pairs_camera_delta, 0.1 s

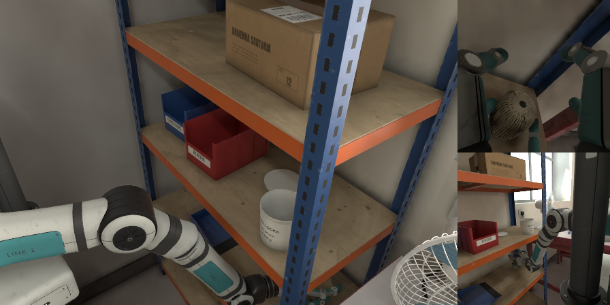R 260 337 1009, 94 -9 33, 27 77 -57, 117, tips 0 -66 147, 65 -21 147, 39 54 147, -39 54 147, -66 -21 147. Camera 947, 1 -82 -57

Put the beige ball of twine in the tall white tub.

position x=+0 y=+1 z=+1 grip=-7 thumb thumb_x=+0 thumb_y=+1 thumb_z=+0 index index_x=-4 index_y=+1 index_z=+0 middle middle_x=-2 middle_y=-3 middle_z=+0 ring ring_x=+3 ring_y=-4 ring_z=+0 little little_x=+2 little_y=+1 little_z=+0
